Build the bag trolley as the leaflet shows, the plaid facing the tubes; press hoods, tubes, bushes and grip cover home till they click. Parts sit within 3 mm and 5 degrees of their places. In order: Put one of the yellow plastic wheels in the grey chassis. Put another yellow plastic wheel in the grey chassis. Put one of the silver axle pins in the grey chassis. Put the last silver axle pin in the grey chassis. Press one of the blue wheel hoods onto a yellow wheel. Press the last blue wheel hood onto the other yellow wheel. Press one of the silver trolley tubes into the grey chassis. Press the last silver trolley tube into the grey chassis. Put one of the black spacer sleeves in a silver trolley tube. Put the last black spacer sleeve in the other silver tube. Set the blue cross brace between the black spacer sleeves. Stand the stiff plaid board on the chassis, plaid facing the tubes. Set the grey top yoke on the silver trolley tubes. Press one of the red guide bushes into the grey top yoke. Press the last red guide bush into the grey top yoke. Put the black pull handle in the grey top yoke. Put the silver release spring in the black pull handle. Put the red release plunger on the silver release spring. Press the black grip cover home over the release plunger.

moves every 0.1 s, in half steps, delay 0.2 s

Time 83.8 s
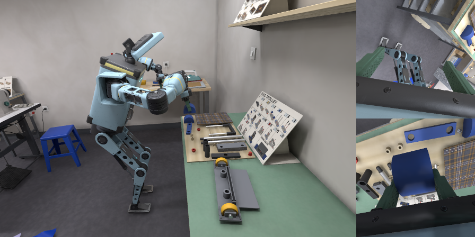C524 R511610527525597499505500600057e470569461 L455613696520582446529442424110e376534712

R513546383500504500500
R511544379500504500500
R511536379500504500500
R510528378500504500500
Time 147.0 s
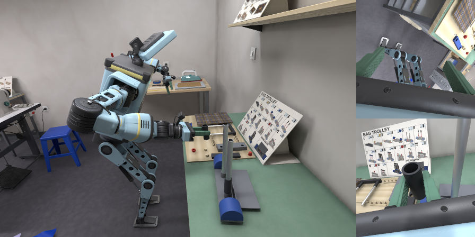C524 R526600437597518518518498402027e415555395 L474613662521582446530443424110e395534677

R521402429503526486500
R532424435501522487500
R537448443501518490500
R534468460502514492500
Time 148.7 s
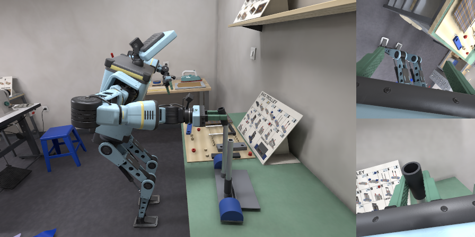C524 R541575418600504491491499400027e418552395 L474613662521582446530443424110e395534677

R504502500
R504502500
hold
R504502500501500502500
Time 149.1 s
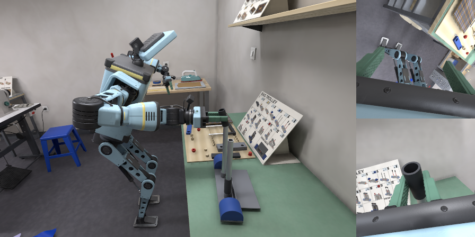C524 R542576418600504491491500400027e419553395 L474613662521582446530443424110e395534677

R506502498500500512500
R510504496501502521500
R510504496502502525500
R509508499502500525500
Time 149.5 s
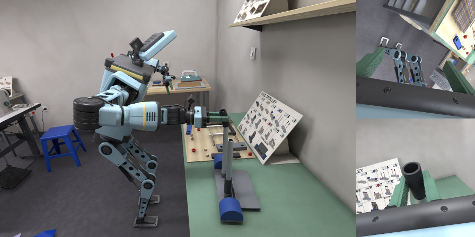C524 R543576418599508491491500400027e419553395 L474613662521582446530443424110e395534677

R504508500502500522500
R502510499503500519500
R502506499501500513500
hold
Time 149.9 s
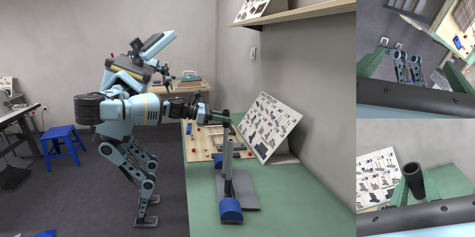C524 R544578417596526491490500400027e421550395 L474613662521582446530443424110e395534677

hold
hold
hold
hold
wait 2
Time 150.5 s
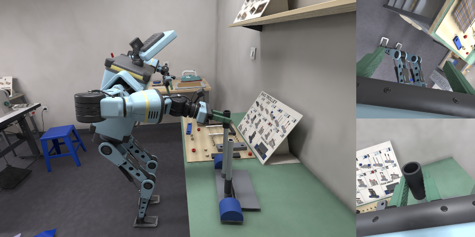C524 R545579417595531491491500400027e422548396 L474613662521582446530443424110e395534677

R497512499
R497528499
R499552498
R499572498
R499586498
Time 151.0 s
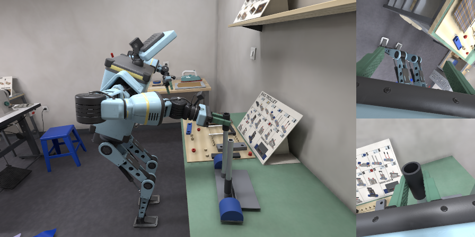C524 R544582417595531491491500400027e422549395 L474613662521582446530443424110e395534677

R501588497
R499590498
R499590498
R499590498
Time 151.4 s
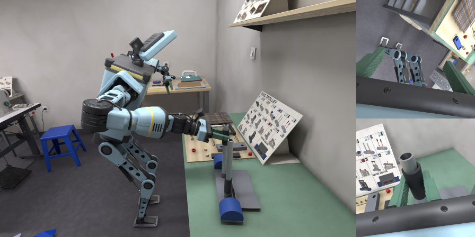C524 R544601417595531491491500400027e426556394 L474613662521582446530443424110e395534677

R499590498
R499588498
R497588499
R499570498500500500500
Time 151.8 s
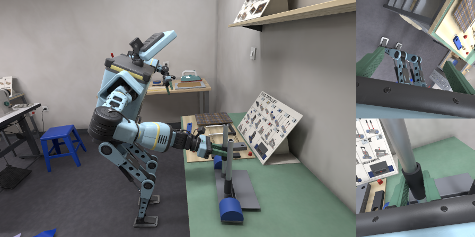C524 R544621417595531491491500400027e431564394 L474613662521582446530443424110e395534677

R499554498
R497534499
R498522501
hold
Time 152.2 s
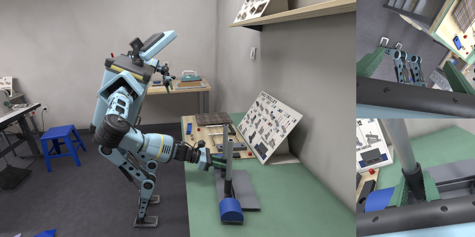C524 R544635417595531491491500400027e435572395 L474613662521582446530443424110e395534677

R499506498
hold
hold
R499506498501500502514
hold
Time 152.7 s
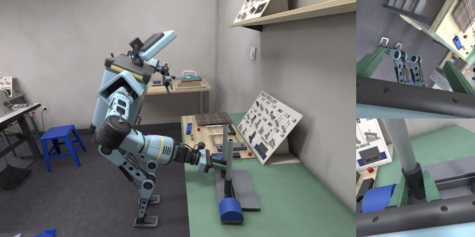C524 R544636417595531491491499400027e436574396 L474613662521582446530443424110e395534677

hold
hold
hold
R501498502
hold
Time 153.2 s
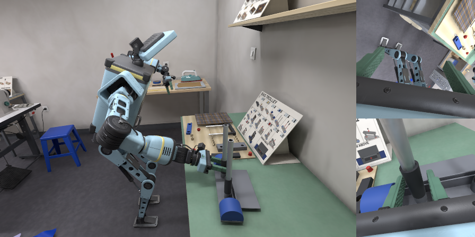C524 R543637417595531491491500400041e436574396 L474613662521582446530443424110e395534677

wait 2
R487496501
R473492503
R462488508502502503500
R457490518506504506500
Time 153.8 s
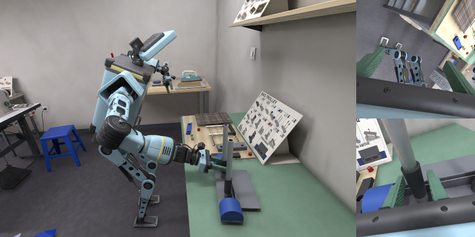C524 R543636417595531491491500400041e436573396 L474613662521582446530443424110e395534677

R465496534515508512500
R476506551525514520500
R481510567532518525500
R478514578535518530500
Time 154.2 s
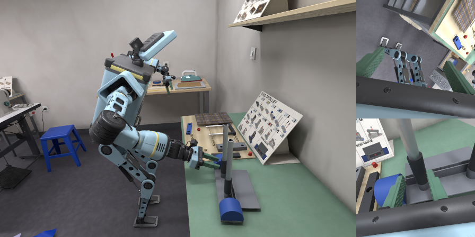C524 R534634421592537490487505401041e432568395 L474613662521582446530443424110e395534677

R478512581537520531500
R476512584539520532505
R474514583539520532500e537524510
R477512583539520532500
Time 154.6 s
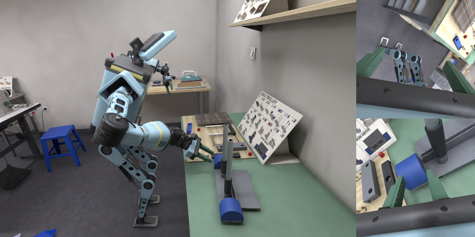C524 R530637437581557489470526408041e436572395 L474613662521582446530443424110e395534677

R476510584538520533500
R472512587538520533500
R475510587538520533500
R475508587539520532500
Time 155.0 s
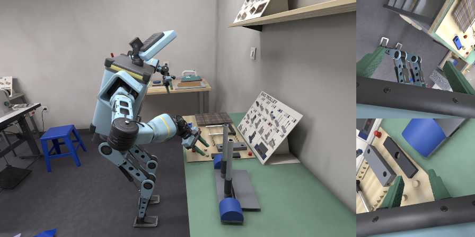C524 R524639456564577498448541425046e444578398 L474613662521582446530443424110e395534677

R476508584538520530500
R475508587538520533500
R475506587538522533500
R475504587538520530500
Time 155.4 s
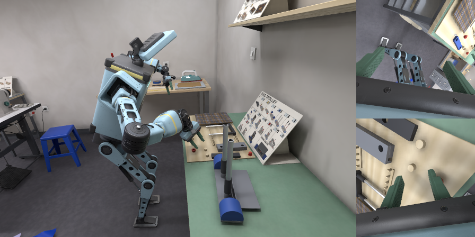C524 R519641475545588513428545447046e454585403 L474613662521582446530443424110e395534677

R475504587538520530500
R476504589539520532500e527530528
R476504589539520532500
R476502589538520530500
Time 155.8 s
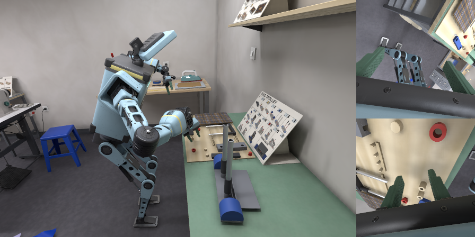C524 R513642494527590533411537472046e461593409 L474613662521582446530443424110e395534677

R478500588537520531500
R478498585535520530500
R481500574533518526500
R484500560528514522500
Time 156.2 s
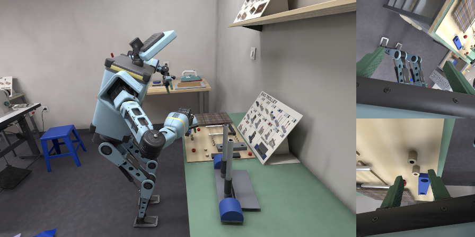C524 R508643514513582555402519496046e465601416 L474613662521582446530443424110e395534677

R491498541519510514500
R496500527513506509500
R497500514
R498500504501502502500
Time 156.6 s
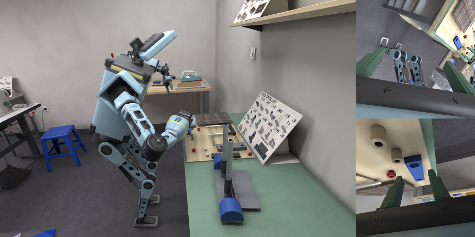C524 R505642527508571570400502509046e465609421 L474613662521582446530443424110e395534677

hold
hold
R503510501
R504522502
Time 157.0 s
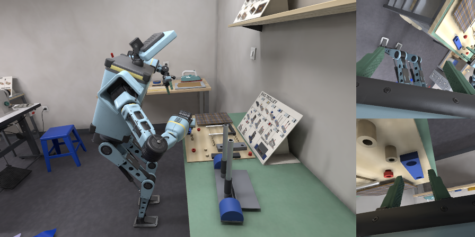C524 R505642529508570571401500511046e465610422 L474613662521582446530443424110e395534677

R504532507
R505538511
R503532512
R502522511
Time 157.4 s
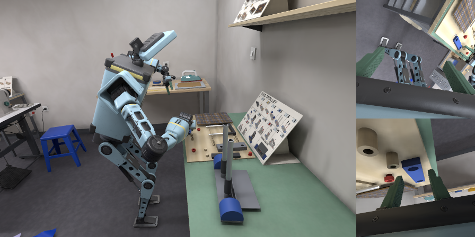C524 R505647529507570571401500511046e465612423 L474613662521582446530443424110e395534677

hold
R499504503
R500502500
R500500500500500500460
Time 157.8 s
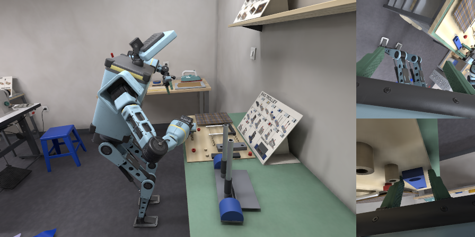C524 R506652532507570571401500511046e465614426 L474613662521582446530443424110e395534677

R499500498500500500460
R500500500500500500460
R500500500500500500490
R500500500500500500490
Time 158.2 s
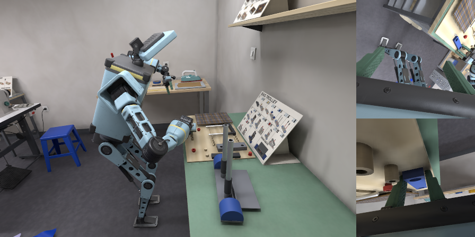C524 R506652532508570571401500511033e465614426 L474613662521582446530443424110e395534677

R500500500499500498490
hold
hold
hold
hold
